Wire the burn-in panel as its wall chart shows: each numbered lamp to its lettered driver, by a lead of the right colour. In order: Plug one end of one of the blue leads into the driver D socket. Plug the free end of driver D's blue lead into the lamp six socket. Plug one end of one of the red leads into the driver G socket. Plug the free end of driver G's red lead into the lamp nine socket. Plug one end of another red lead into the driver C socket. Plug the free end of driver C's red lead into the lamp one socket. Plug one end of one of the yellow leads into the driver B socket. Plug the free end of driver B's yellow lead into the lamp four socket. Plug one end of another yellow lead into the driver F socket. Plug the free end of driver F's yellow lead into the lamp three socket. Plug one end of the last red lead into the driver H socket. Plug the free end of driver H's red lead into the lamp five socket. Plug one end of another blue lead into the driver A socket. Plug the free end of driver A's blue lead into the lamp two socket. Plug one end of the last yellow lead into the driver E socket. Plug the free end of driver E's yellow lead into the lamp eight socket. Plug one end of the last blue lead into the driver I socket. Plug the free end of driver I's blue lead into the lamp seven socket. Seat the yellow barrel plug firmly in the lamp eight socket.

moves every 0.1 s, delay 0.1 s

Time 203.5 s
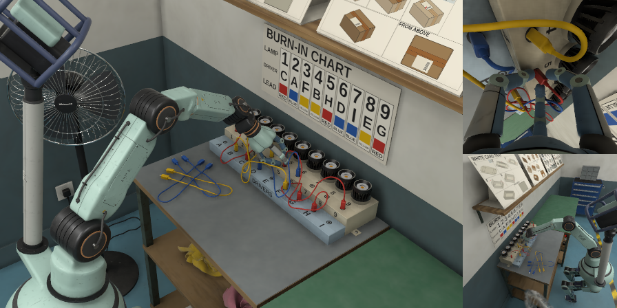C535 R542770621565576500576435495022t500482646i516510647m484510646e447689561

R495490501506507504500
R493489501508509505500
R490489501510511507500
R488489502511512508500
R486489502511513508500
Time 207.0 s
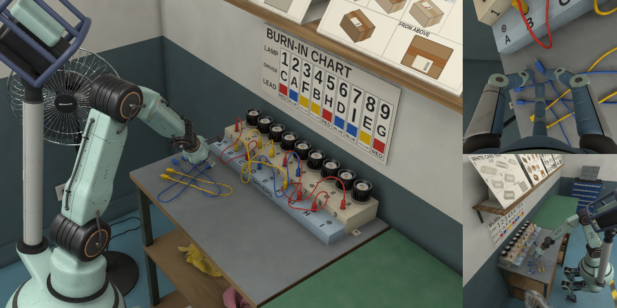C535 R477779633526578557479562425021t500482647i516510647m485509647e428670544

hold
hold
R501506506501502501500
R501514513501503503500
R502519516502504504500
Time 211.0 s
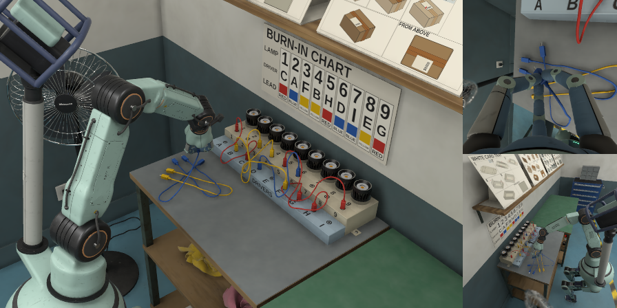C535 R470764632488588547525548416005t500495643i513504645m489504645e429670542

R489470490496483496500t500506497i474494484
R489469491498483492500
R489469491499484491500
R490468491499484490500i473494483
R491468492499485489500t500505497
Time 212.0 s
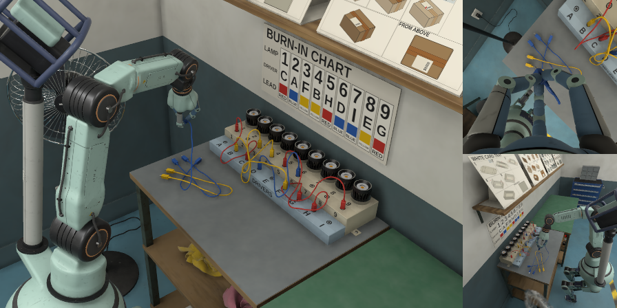C535 R460729622497593536581523446005t500495643i513505645m489504645e416663527

R495466496499485489500
R496466497499485489500t500503498i472494482
R497466498499484489500t500503499
R497466498499485489500
R497466498499485489500i472495482
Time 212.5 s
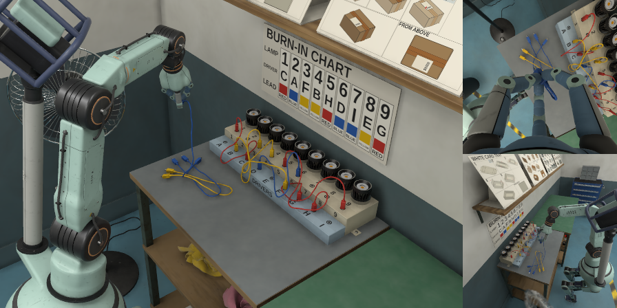C535 R459710620507594535596503471005t500494644i513505645m489504645e414662522

R498467498499485490500t500503499
R498466499499485489500
R498467499499485489500t500502499
R498466499499484489500
R499466499499484489500m527494482
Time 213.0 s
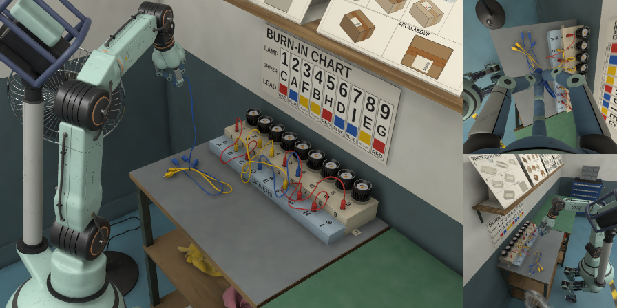C535 R458691619516592537598483500005t500494644i512505645m489504645e414662521

R499466499499485489500t500501499
R499467500499485490500i472495481
R499467500500485490500
R500466500500485489500
R500465499499485488500
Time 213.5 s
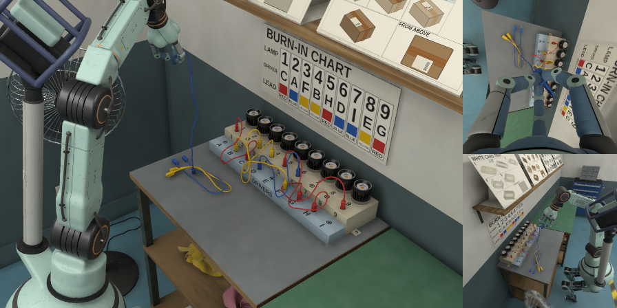C535 R457673619523588541589463527005t500494643i512505645m489504645e415662524

R500466500499485489500m528495482
R500467501500485489500i472494482
R500467500500485489500
R499468499499485489500
R500469500499485489500
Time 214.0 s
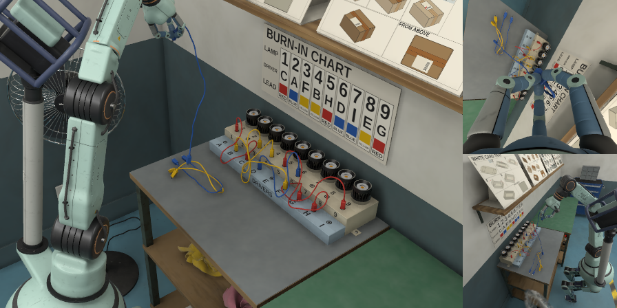C535 R457654619529583548568447551005t500494643i513505645m489504645e417664532

R500473501499485489500
R500477501499485489500
R500482500500485489500
R500486500500487490500
R500492499500493494500
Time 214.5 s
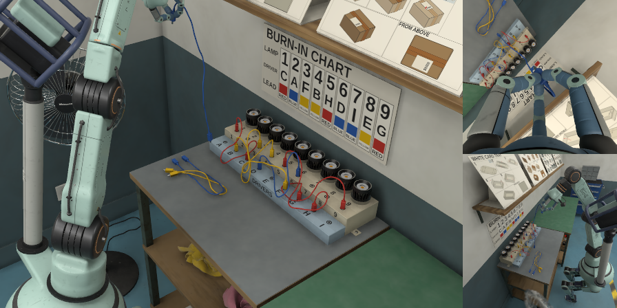C535 R457642619531578555540437566005t500494643i513505645m489504645e418667541

hold
hold
hold
hold
hold
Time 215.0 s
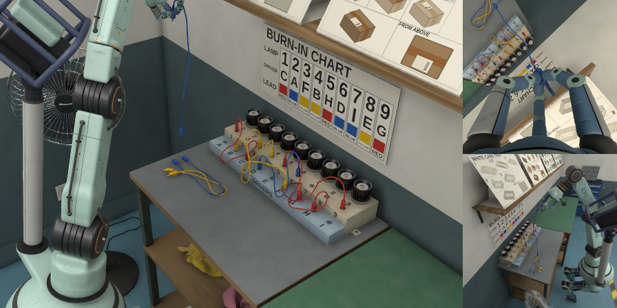C535 R457642619531577556537436567005t500494643i513505645m489504645e418667541

hold
hold
hold
hold
hold
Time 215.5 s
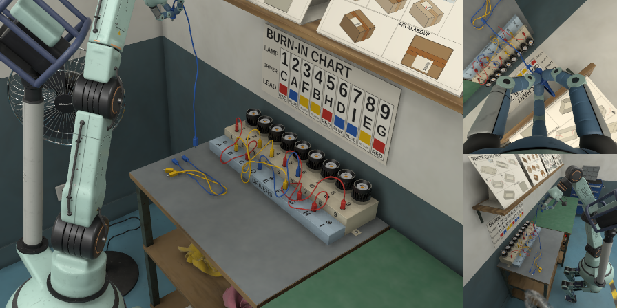C535 R457642619531577556537436567005t500494643i513505645m489504645e418667541

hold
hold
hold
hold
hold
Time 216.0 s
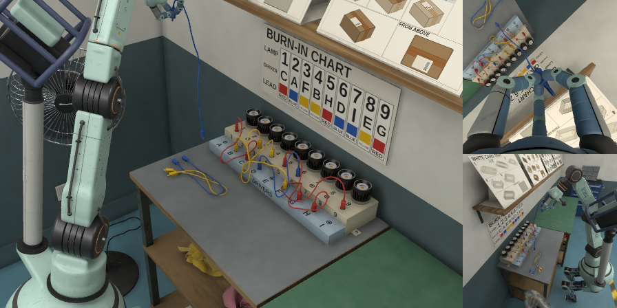C535 R457642619531577556537436567005t500494643i513505645m489504645e418667541

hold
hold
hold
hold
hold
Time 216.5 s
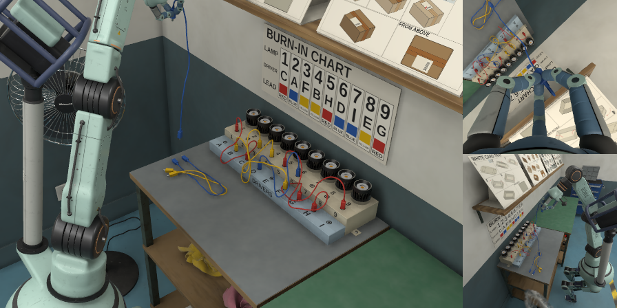C535 R457642619531577556537436567005t500494643i513505645m489504645e418667541

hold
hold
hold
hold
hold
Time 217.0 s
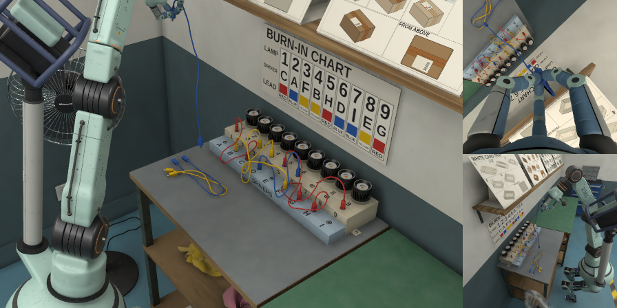C535 R457642619531577556537436567005t500494643i513505645m489504645e418667541

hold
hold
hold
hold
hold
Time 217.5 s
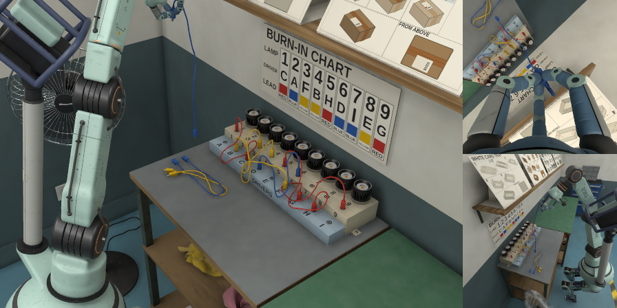C535 R457642619531577556537436567005t500494643i513505645m489504645e418667541

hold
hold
Rm528494481
hold
hold
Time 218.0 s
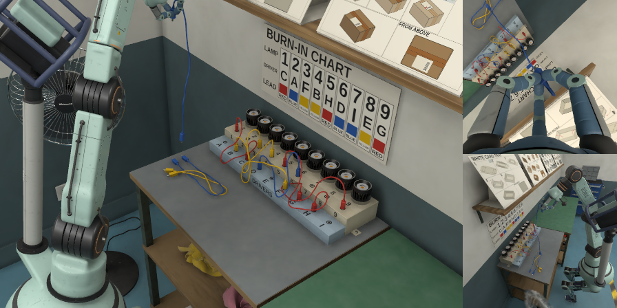C535 R457642619531577556537436567005t500494643i513505645m489504645e418667541

hold
hold
hold
hold
hold
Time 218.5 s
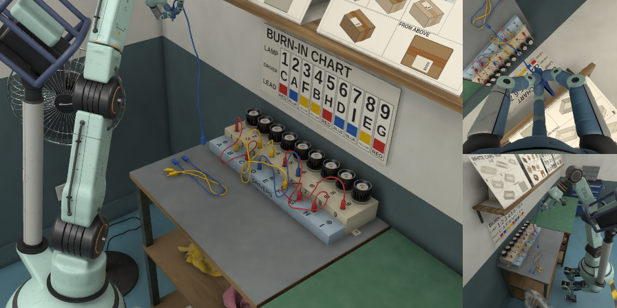C535 R457642619531577556537436567005t500494643i513505645m489504645e418667541

hold
hold
hold
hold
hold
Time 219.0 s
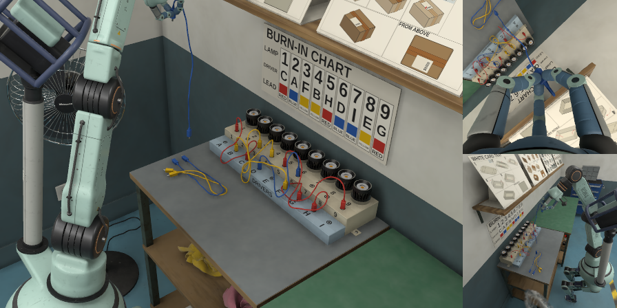C535 R457642619531577556537436567005t500494643i513505645m489504645e418667541

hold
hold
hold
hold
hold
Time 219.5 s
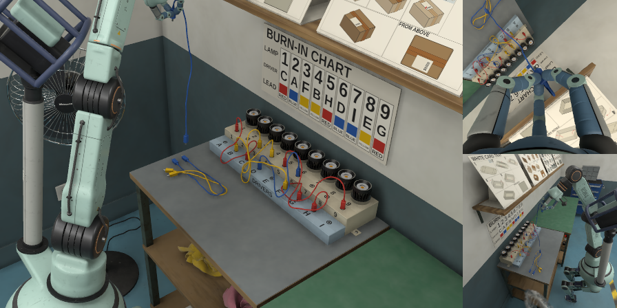C535 R457642619531577556537436567005t500494643i513505645m489504645e418667541

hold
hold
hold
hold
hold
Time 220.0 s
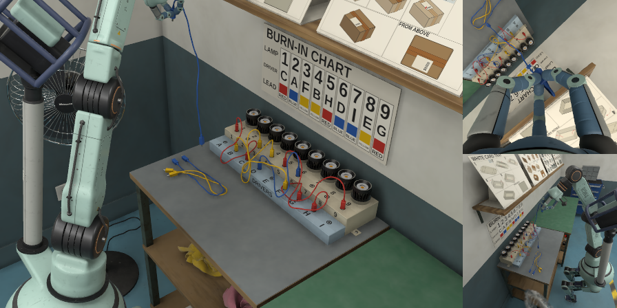C535 R457642619531577556537436567005t500494643i513505645m489504645e418667541

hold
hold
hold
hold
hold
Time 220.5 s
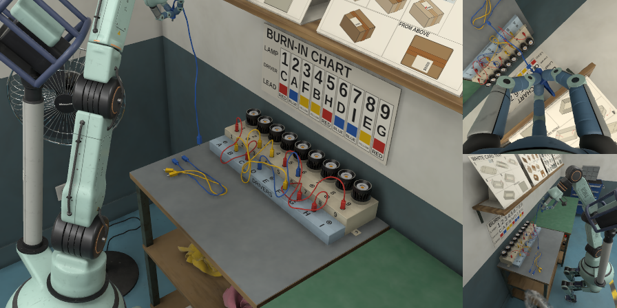C535 R457642619531577556537436567005t500494643i513505645m489504645e418667541

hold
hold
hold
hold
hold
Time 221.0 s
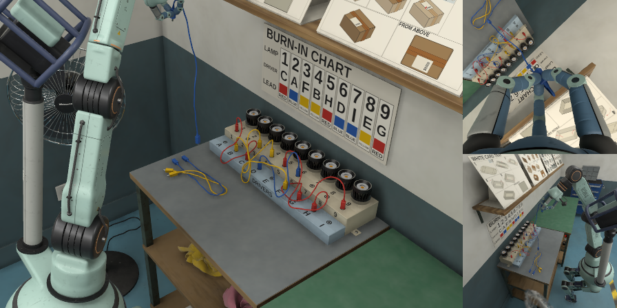C535 R457642619531577556537436567005t500494643i513505645m489504645e418667541

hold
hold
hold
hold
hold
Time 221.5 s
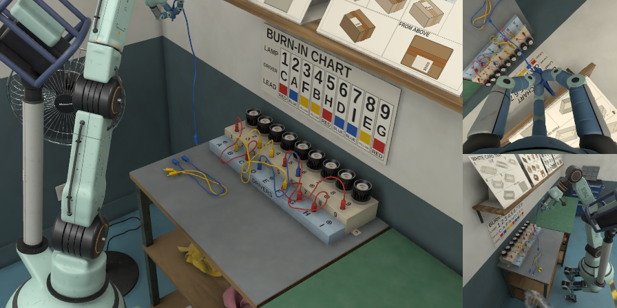C535 R457642619531577556537436567005t500494643i513505645m489504645e418667541

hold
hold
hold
R504501488498504502500
R508502476496509504500
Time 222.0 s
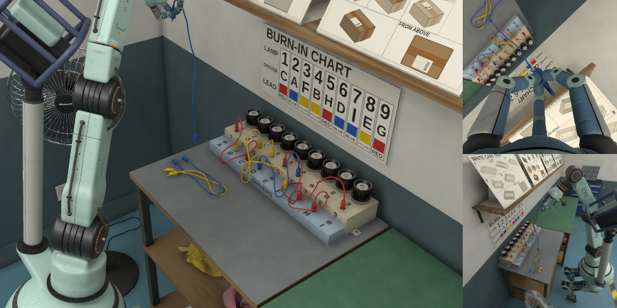C535 R458642617532578554540437567005t500494643i513505645m489504645e418667541

R509504470495514505500
R509506471494516506500
R509509472494517507500
R509512473494517507500
R509515470493518507500
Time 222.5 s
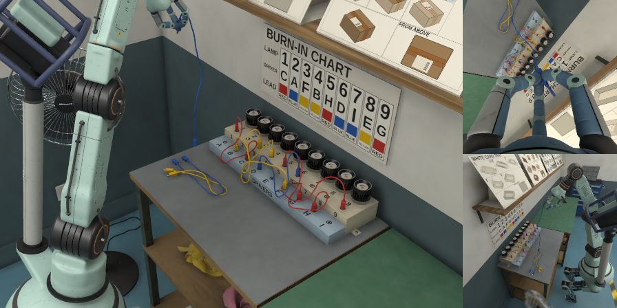C535 R463646601535586537565450557005t500494643i513505645m489504645e419666538

R509517470493517507500
R509520472493517507500
R509522472494517506500
R509524472495514505500
R508526470496511505500
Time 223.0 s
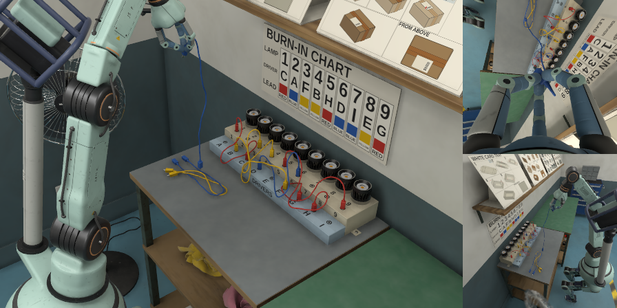C535 R468658585532593516585464539005t500494643i513505645m489504645e415663525

R508529470497506503500
R508530473
R504525483
R501520494
R500515500
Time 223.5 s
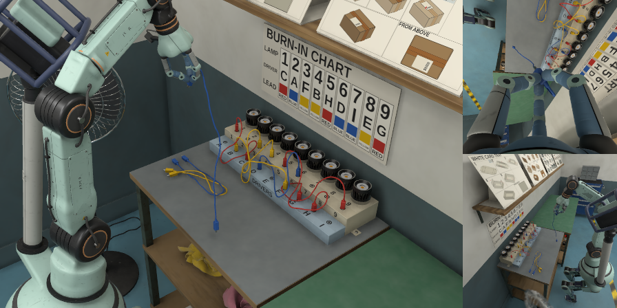C535 R471672574530595512588468536005t500494643i513505645m489504645e405661512

R500511500
R500508500
R500508500
R500507500
R500507500
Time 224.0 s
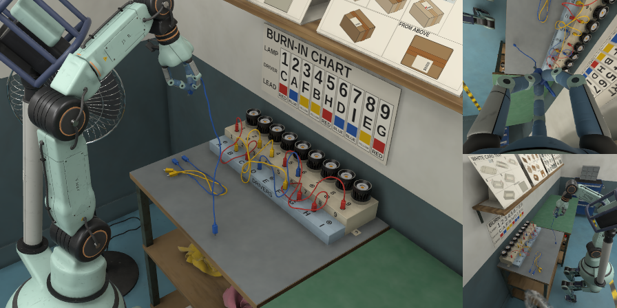C535 R471677574530595512588468536005t500494643i513505645m489504645e403661509

R500508500
R500508500
R500508500
R500507500
R500504500
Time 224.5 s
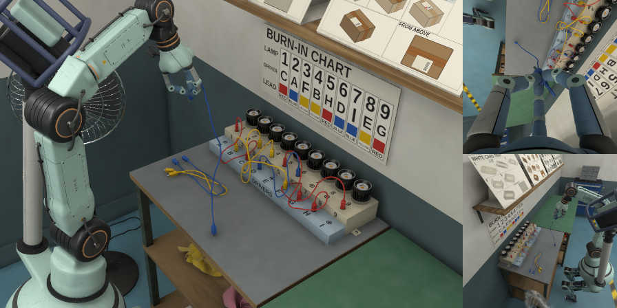C535 R471682574530595512588467536005t500494643i513505645m489504645e401661508

hold
R500500500
hold
R500500502
R502503511
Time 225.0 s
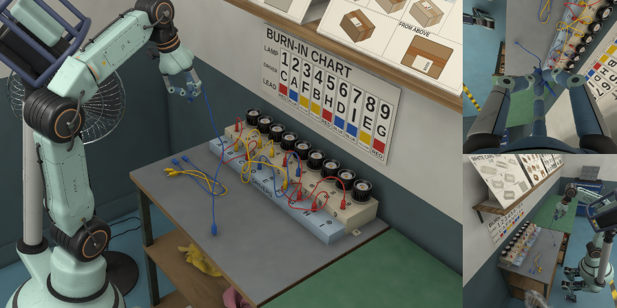C535 R471682574530595512588467536005t500494643i513505645m489504645e401661508

R505508522
R508513532
R509516538
R509519541i472494481
R509522542
